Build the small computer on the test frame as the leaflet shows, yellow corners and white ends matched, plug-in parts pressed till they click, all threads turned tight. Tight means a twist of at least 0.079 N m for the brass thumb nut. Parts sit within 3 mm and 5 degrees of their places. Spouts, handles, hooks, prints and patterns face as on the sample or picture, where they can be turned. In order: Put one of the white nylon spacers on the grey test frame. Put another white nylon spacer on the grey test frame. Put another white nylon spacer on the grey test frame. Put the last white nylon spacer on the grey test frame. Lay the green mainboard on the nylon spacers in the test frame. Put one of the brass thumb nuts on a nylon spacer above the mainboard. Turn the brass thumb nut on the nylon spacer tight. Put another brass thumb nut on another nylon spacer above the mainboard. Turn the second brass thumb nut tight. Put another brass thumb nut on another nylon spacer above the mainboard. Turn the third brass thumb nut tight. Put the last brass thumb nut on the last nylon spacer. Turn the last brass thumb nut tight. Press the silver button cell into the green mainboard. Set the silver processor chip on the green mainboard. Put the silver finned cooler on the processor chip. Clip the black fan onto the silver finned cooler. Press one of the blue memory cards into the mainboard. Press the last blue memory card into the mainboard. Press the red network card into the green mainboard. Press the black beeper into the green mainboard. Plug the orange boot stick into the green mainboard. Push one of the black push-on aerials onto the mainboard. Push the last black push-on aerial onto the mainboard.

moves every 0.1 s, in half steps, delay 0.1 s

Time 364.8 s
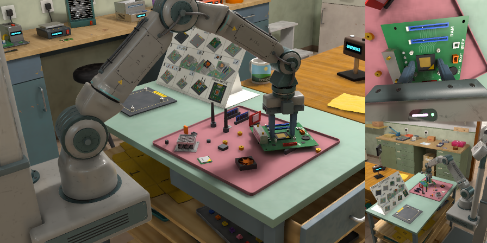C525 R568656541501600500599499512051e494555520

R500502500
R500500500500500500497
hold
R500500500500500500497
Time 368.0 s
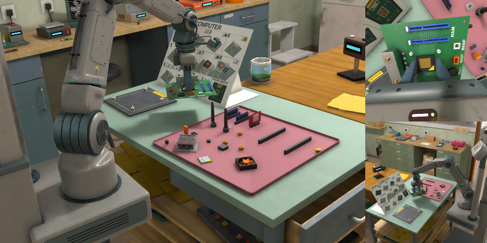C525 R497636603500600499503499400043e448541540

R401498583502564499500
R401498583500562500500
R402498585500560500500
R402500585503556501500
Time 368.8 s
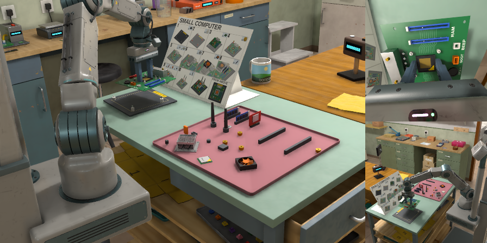C525 R458638637500600500429500429043e428552558

R469568527501524502500e475542535
R487564511502516499500e486530525
R498538501502508499500e496514512
Re500504504
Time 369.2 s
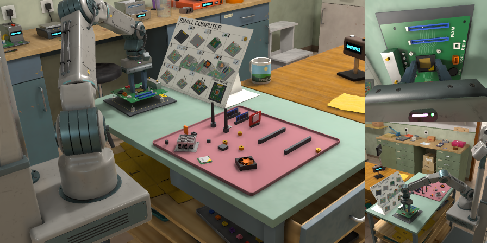C525 R452652642499600500419500441043e423560565

hold
hold
R502496499
hold
R502496499
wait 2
R502498499501502497500
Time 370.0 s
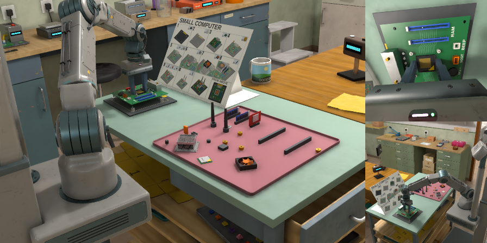C525 R452652642499600501419500441043e423561565

R500502500
R500504500
R500506500
R500508500
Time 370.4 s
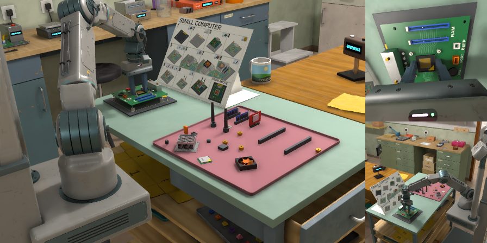C525 R452653642500600501419500442043e423561566

R499508498
R499508498
R500506500
R500504500
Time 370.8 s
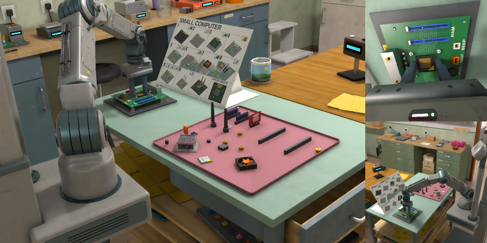C525 R452655642500600501419500442043e423562566

hold
R502498499
hold
hold
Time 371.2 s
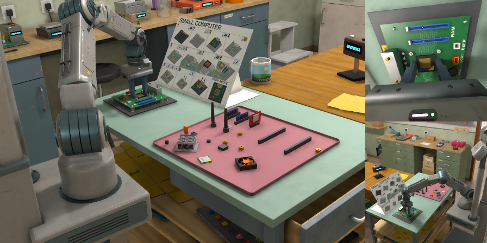C525 R452656642500600501419500442043e423562567

hold
R500500500500498500507
hold
R501496497
R503470497
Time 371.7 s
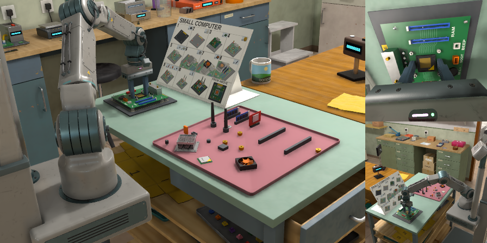C525 R452656642500600500419500441050e423563567

R507444491500496500500
R524436474500488500500
R546446452500480500497
R571462432500472500500
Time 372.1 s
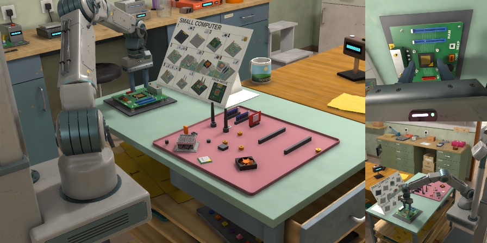C525 R454647640500600500421500438050e424558563

R585474419500464500497
R590482410500458500500
R592484409500456500497
R590486410499452498500
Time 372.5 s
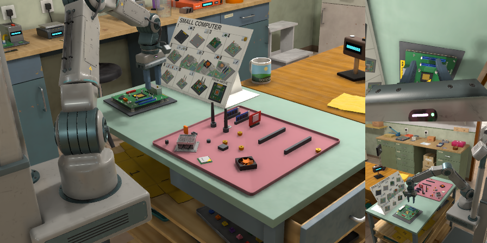C525 R470641624500600501438501421044e432547552

R590486410497448499497
R590486410498446501500
R592486409500446500497
R592486409500444500500
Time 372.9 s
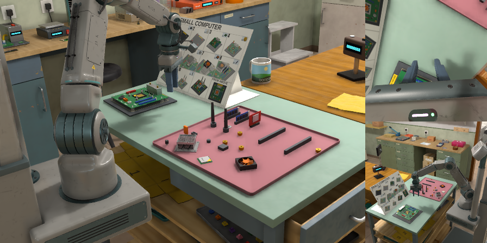C525 R488638606500600500470500405038e442541542

R588486411499442498497
R590486410499442498500
R590486410500444500497
R592486409498446501500
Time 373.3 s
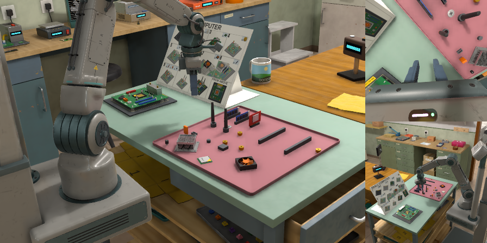C525 R506636587500600501510501400032e450537532

R590486410497448499497
R589488413499450498500e535500478
R585494414500454500500
R575514427500460500500
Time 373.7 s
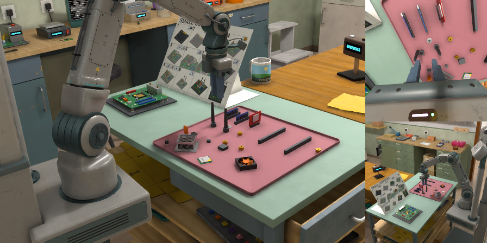C525 R525633568500600500545500411026e458536526

R561538440500468500500
R539568462499472498500
R522588479499474498500
R507588491500480500500
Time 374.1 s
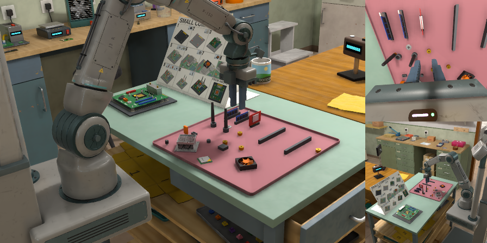C525 R538640556500600500566500425026e467539525

R501572497500490500500
R500540500500496500500
hold
R500500500
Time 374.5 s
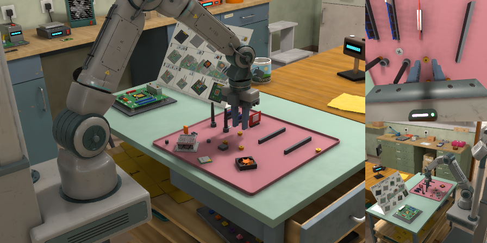C525 R538655555500600500573500431026e473543528

hold
R500500500
hold
R500506500
R500518500
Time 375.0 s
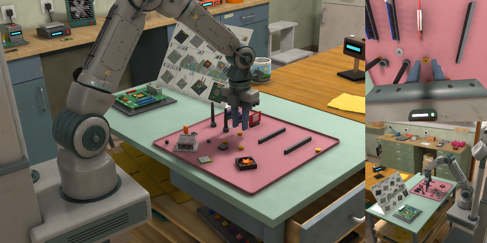C525 R539655555500600500573500431026e473544528

R499526498
R499522498
R500516500
R500510500
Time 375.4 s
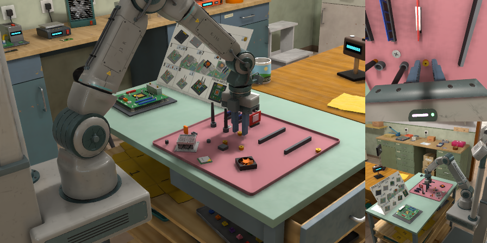C525 R538659555500600500573500431026e475545529

R500506500
hold
R500500500500500500475
hold
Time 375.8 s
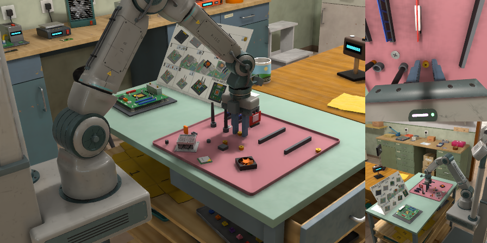C525 R538660555500600500573500431026e475546530

hold
hold
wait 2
R498466501500492500500
R496430501500482500500
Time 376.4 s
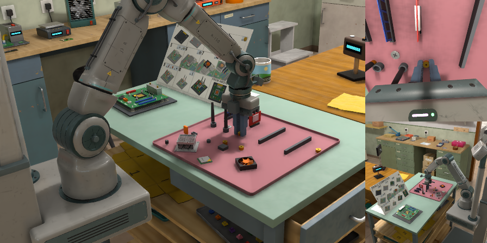C525 R538660554500600500573500432013e475546530

R488404502500466500500
R474406504500454500500
R448428509500446500500
R422458515500440500500
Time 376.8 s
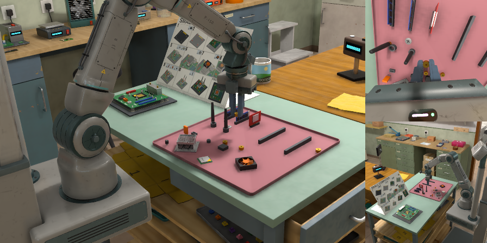C525 R535642555500600500588500453013e468539523

R400490525500432500500
R392504532498424501500
R393510541498418501500
R403510548500416500500
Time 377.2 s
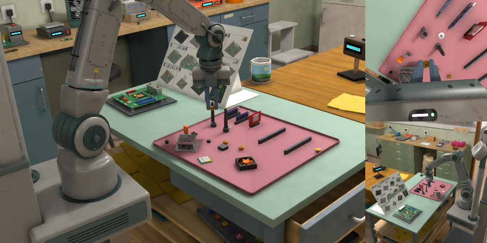C525 R515639561501600500600499501013e457533517

R408508550500418500500
R415506552500418500500
R418506555500418500500
R423508557501418502500
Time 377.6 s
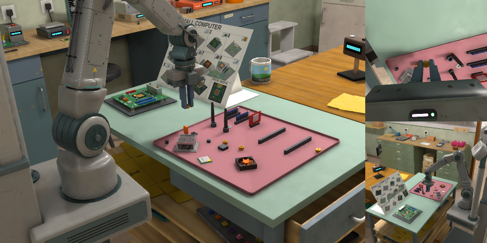C525 R496641571501600500582499557013e452531516

R424506559501418502500
R427506562500418500500e490506525
R432506562500418500500
R432506564500418500500
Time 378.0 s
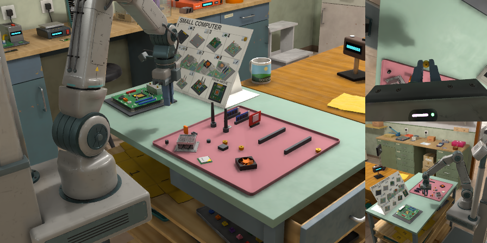C525 R481642584501600500536500593013e450532519

R432506564500418500500
R431504565500418500500
R431504567500418500500
R432504569501418502500
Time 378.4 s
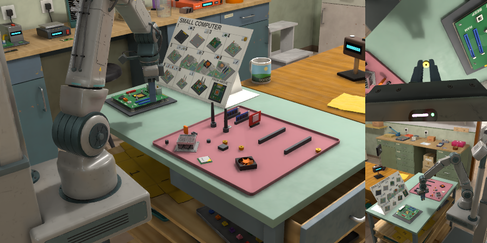C525 R467643597501600500479501598013e450534526

R432504573501418502500
R432506575500416500500
R430506580502416499500
R427506583502418499500e499538565
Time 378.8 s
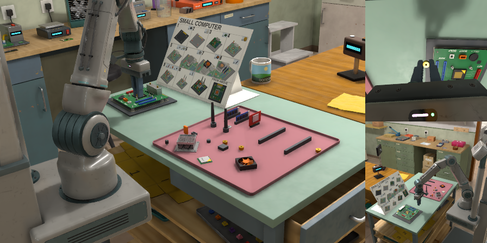C525 R453645612501600500427501569013e452539536

R423504591500418500500e495546572
R419506597500420500500e494556579
R419512597501426502500e488566582
R423518591501436502500
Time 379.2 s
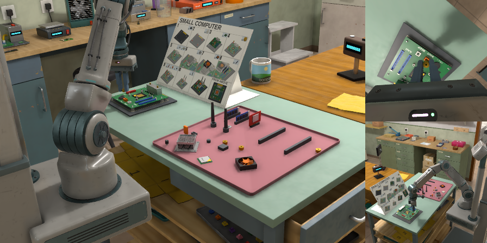C525 R437646632501600500402501518013e452549551

R441530570502452499500
R461538545502468499500
R482528520
hold
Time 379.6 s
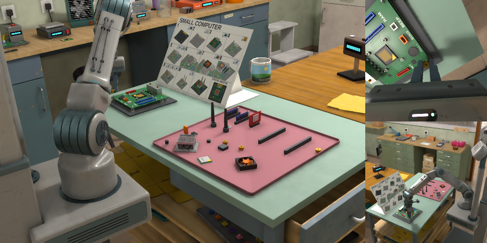C525 R426652645501600500401501486013e448562565

hold
R502498499500500500500
hold
hold
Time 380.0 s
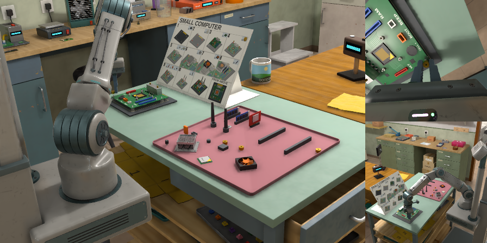C525 R426652645501600501401501486013e448563566

R499500498
R499504498
R501508497
R501510497
R502508499
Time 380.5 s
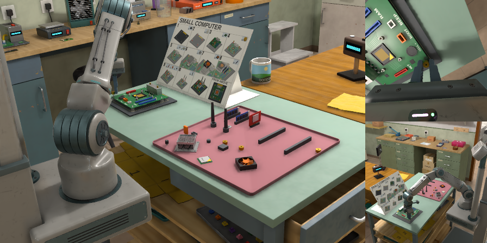C525 R426653645501600501401501486013e448563566

R500508500
R500508500
R499506498
R500500500
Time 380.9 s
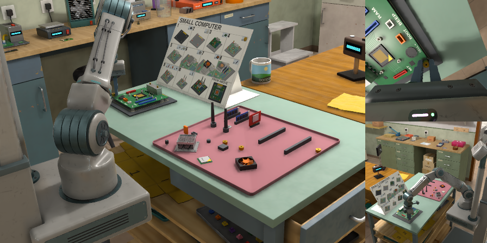C525 R426655645501600501401501486013e448564566

hold
hold
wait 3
R500500500500526500500
R500500500500556500500
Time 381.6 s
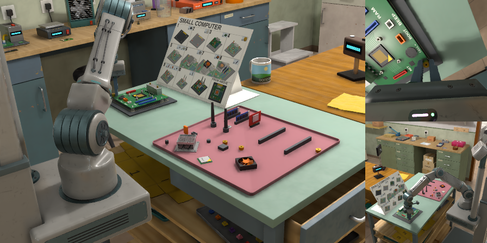C525 R426655645501600501401501486013e448564566

R500500500500588500500
R500500500500608500500
R500500500500618500500
R498500501500622500500
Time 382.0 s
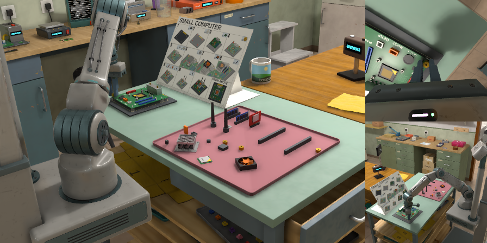C525 R426655645501600500409501541013e444562566

R498500501500622500500
R498500501501622502500
R500500500502622499500
R500500500502622499500e460494496
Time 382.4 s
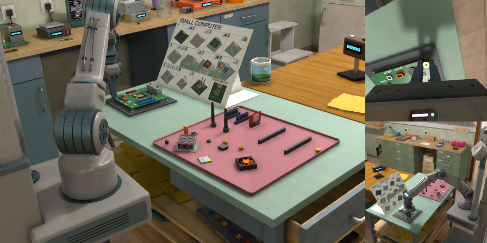C525 R426655645501600500471500596013e438561565

R500500500502622499500
R498500501500622500500
R498500501502622499500
R498500501502622499500
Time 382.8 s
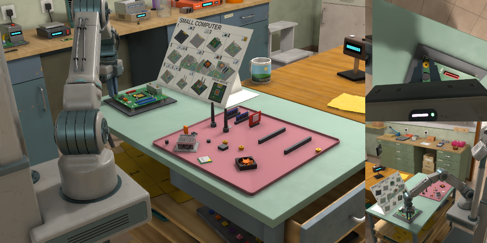C525 R426655645501600500555500584013e430560565

R498500501502622499500
R500500500502622499500
R500500500502622499500e461502498
R500500500502622499500
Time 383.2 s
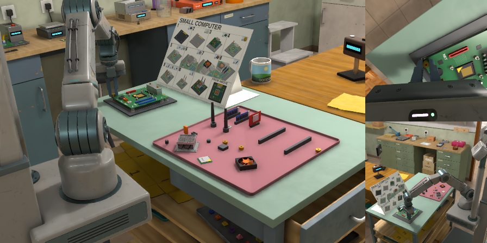C525 R426655645501600500599500513013e424560565

R500500500502622499500
R498500501502622499500
R498500501502622499500
R498500501500622500500
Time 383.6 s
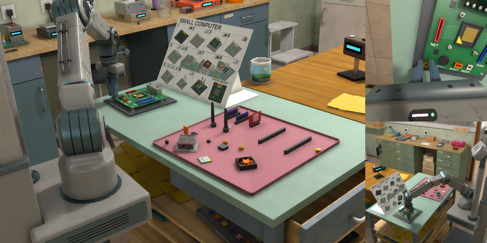C525 R426655645500600500574500433013e417561565

R500500500500622500500e462512502
R500500500500622500500
R500500500500622500500
R500500500500622500500
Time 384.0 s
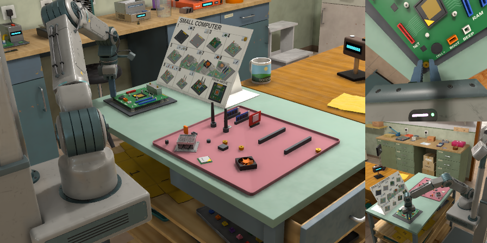C525 R426655645500600500497500400013e410563565

R500500500500622500500
R500500500500622500500
R500500500500624500500e462522502
R500500500500620500500
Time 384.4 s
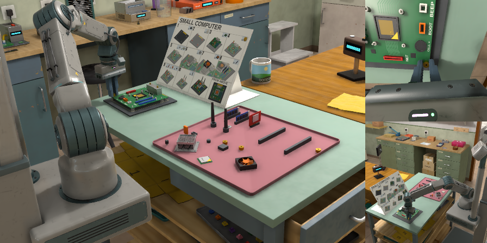C525 R426655645500600500422500438013e404566565

R500500500499600498500
R498500501500572500510
R498500501500516500505
R500498500500462500500
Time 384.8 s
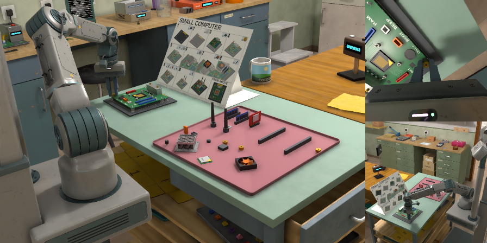C525 R426655645500600500400500504020e398570565

R504498499499416498500
R502500499499392498500
R500500500500380500500
R500498500500378500500e529484498
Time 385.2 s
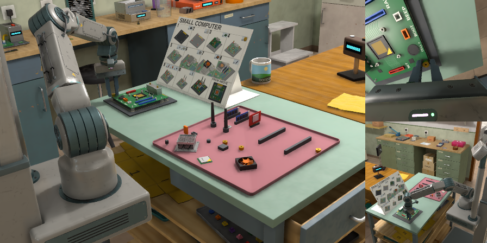C525 R426655645501600500409501458018e402568565

R501498497500378500500
R499500498500378500500
R502500499498378501500
R500500500498376501500
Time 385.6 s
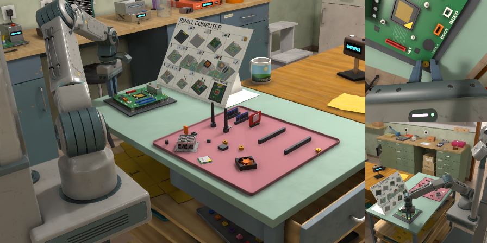C525 R426655645501600501473501404018e408564564

R500500500500376500500
R500498500500378500500e528488500
R500498500500378500500
R500500500500378500500
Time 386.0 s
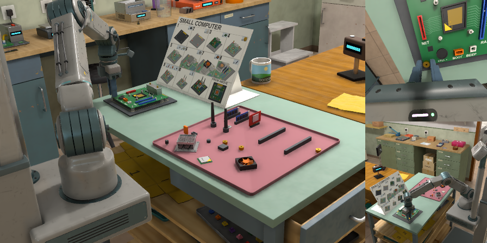C525 R426655645501600500557500418018e415561565

R502500499500378500500
R502500499500378500500
R500500500500378500500
R500500500500378500500e528500500
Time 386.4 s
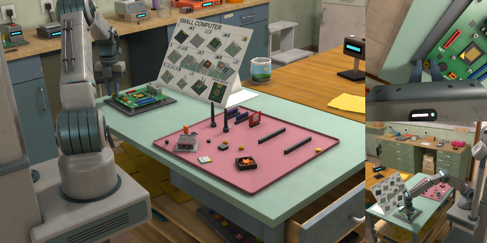C525 R426655645500600501600500490018e422560565

R499500498500378500500
R499500498499378498500
R502500499499378498500
R500500500500378500500
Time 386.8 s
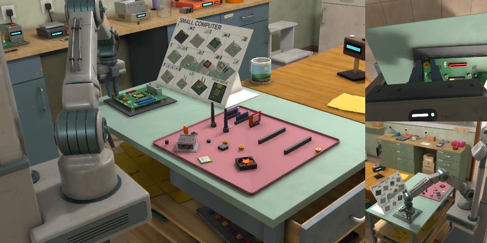C525 R426655645501600501572499569018e429560565

R500500500498378501500
R502500499500378500500
R500500500500378500500
R500500500500378500500e527504503
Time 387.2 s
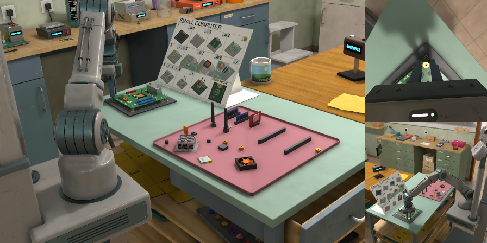C525 R426655645501600500494500600018e436560565

R500500500500378500500
R500500500500378500500
R502500499500378500500
R500500500500382500500
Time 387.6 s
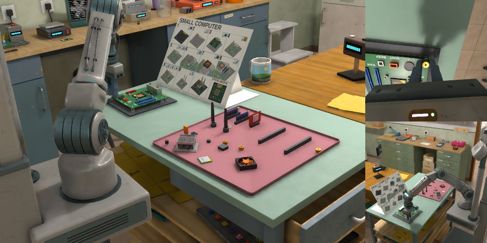C525 R426655645501600500420500560018e442562566

R499498498500400500500
R500498500500424500500
R500500500500456500500
hold
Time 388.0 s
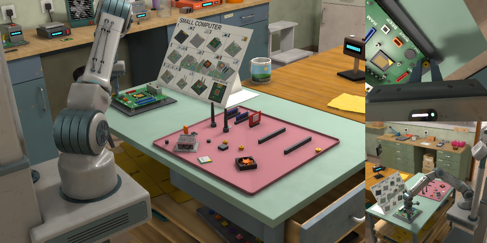C525 R426655645501600501400501493018e448564566

hold
hold
R502500499500526500482
R500500500500556500500
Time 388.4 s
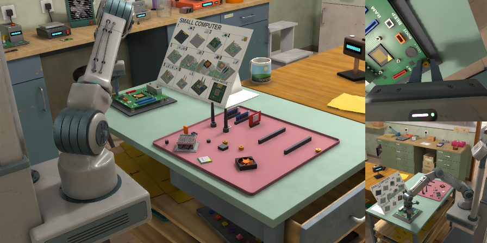C525 R426655645501600501401501485018e449564566

R500500500500588500500
R500500500500610500500
R500500500500620500500e462488495
R500500500500622500500
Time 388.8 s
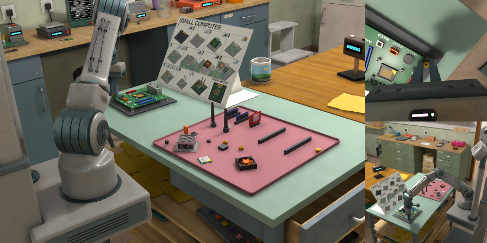C525 R426655645501600500408501540013e445563566

R500500500500622500500
R500500500500622500500
R500500500500622500500
R500500500500624500500
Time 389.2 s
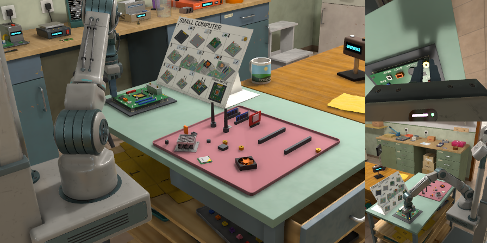C525 R426655645501600500471500596013e437561565

R498500501502624499500
R498500501502622499500
R498500501500622500500e459498499
R500500500500622500500
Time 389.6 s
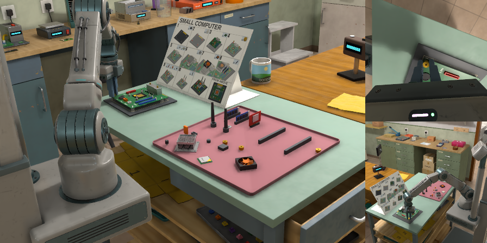C525 R426655645501600500555500584013e431560565

R500500500500622500500
R500500500500622500500
R500500500500622500500
R500500500500622500500
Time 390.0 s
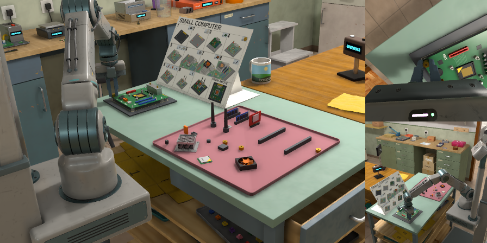C525 R426655645500600500599500512013e424560565

R500500500500622500500
R500500500500622500500
R500500500500622500500e460512500
R500500500500624500500
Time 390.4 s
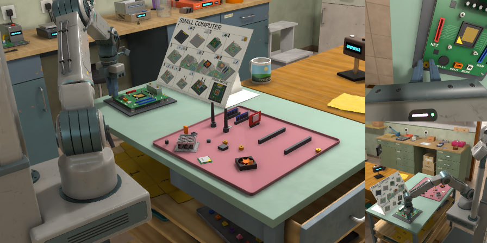C525 R426655645500600500574500433013e417561565

R500500500500624500500
R500500500500622500500
R500500500500622500500
R500500500499622498500
